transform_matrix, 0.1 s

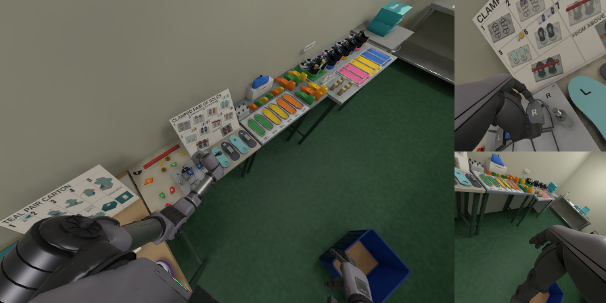R 296 -373 259, 0 0 -100, 100 0 0, 96, tips 15 -12 123, 26 105 124, 5 106 125, -16 106 122, -40 102 103. L 444 359 68, -1 0 -100, -20 -98 0, 26, tips 15 -17 125, 23 -72 126, 5 -43 68, -12 -41 60, -27 -39 55. Base. Head 32 64. Camera 213 33 957, 37 23 -90, 53 -85 0
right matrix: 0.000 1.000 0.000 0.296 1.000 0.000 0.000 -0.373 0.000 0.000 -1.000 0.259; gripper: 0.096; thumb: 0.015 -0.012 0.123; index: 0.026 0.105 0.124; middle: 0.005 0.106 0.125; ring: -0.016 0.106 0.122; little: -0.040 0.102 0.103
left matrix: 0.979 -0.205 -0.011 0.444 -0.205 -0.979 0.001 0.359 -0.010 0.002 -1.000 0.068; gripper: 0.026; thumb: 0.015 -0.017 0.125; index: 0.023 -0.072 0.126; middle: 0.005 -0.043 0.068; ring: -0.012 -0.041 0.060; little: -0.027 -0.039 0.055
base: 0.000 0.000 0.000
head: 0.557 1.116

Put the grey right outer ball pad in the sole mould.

left matrix: 0.980 -0.196 -0.011 0.444 -0.196 -0.981 0.001 0.360 -0.010 0.002 -1.000 0.061; gripper: 0.011; thumb: 0.016 -0.022 0.124; index: 0.022 -0.067 0.125; ring: -0.011 -0.041 0.061
